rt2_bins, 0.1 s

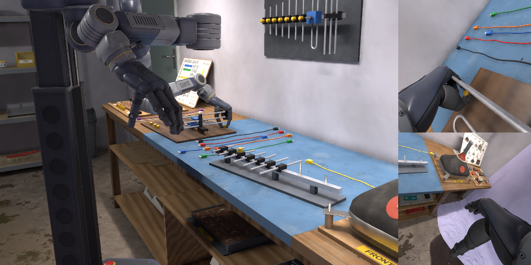R 291 -459 264, 0 0 -100, 94 -34 0, 96, tips 15 -12 123, 21 106 124, 4 106 125, -13 107 122, -28 104 102. L 409 548 25, 4 0 -100, -100 -5 -4, 2, tips 15 -34 124, 16 -58 125, 7 -44 71, -10 -40 63, -21 -39 57. Base. Camera 464 -1270 452, -9 97 -24, 100 9 -4

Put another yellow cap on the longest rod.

0 128 128 128 128 128 128 0 128 128 128 128 128 128 128 128 128 128 128 128 128 128 128 128 128 134 128 128 128 255 128 128 128 128 128 128 128 128 128 128 128 128 128 128 128 128 128 128
